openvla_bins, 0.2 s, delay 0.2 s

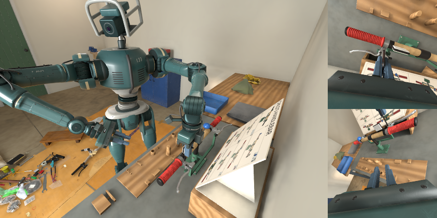R -167 143 676, 86 37 35, -12 81 -58, 17. L 95 170 585, -1 87 50, 59 -40 70, 4. Base. Camera 656, 0 -87 -49

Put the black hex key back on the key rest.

128 128 128 128 128 128 40 128 128 128 128 128 128 1 128 128 128
